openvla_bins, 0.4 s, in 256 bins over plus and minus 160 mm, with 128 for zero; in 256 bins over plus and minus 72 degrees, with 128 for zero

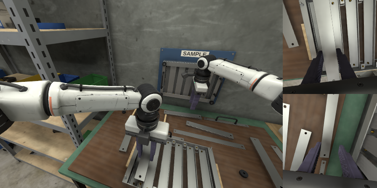R 300 61 665, 3 78 62, 22 -61 76, 46. L 18 231 428, 0 85 52, 96 15 -25, 34. Base. Camera 506, 0 -86 -52

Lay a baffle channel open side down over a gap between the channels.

128 128 128 128 128 128 92 129 131 129 128 128 129 0 128 128 128
